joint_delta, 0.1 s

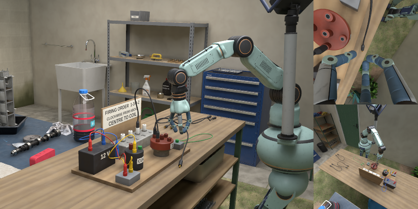R joints -51 42 74 -1 68 -120, 351 456 1008, -11 -7 -99, -98 15 10, 20, tips 0 -34 147, 9 5 147, -9 5 147. Torso joints 311. Base. Camera -277 1820 1491, 48 -85 -24, -87 -50 3

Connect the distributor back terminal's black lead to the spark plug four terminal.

R464529499423491470499t500500500i500499500m500500500 B500500500
